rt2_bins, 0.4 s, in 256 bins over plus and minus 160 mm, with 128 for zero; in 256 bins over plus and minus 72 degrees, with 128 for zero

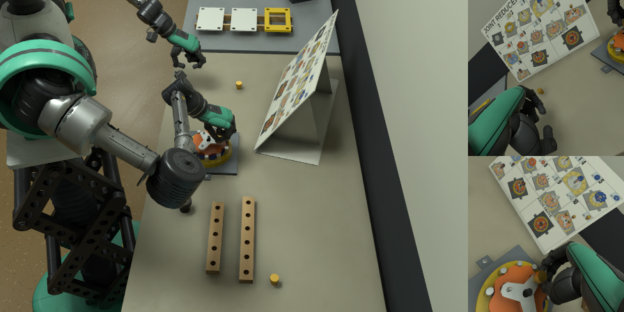R 410 -50 74, 2 0 -100, 100 -9 2, 2, tips 9 38 122, 24 60 125, 6 50 120, -10 42 56, -22 41 51. L 396 257 100, 1 0 -100, -94 34 -1, 11, tips 17 -28 106, 17 -66 108, 6 -44 74, -10 -40 66, -21 -39 59. Base. Camera 142 -1041 1051, 21 67 -72, 95 -30 0

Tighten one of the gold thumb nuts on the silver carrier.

0 127 127 128 128 127 90 249 115 106 139 129 139 132 129 133 131 128 128 128 128 128 128 128 128 128 128 128 128 226 128 128 128 128 128 128 128 128 128 128 128 128 128 128 128 128 128 128
